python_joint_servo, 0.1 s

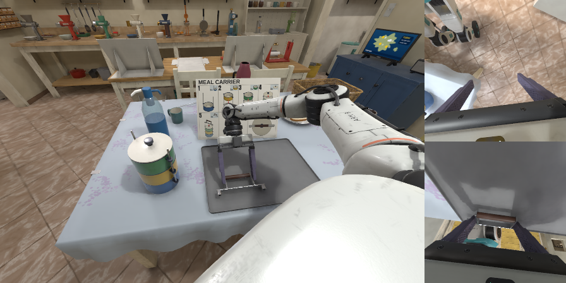R joints 80 55 -107 71 -57 98 41, 349 -338 809, -61 34 -71, -49 -87 0, 107. L joints 103 75 -84 106 98 -106 32, 400 400 1008, 0 0 -100, 0 100 0, 128. Torso joints 331. Base. Head -37 42. Camera 137 -51 1307, 59 -45 -67, -60 -80 0
right.servo_j([1.405, 0.961, -1.860, 1.245, -0.993, 1.719, 0.720])
right.gripper.move(0.107)
left.servo_j([1.793, 1.311, -1.472, 1.844, 1.715, -1.856, 0.558])
left.gripper.move(0.128)
torso.move(0.331)
base.move(0.000, 0.000, 0.000)
head.move(-0.647, 0.733)

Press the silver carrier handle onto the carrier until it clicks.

right.servo_j([1.502, 1.021, -1.838, 1.380, -1.018, 1.725, 0.861])
right.gripper.move(0.097)
head.move(-0.646, 0.733)
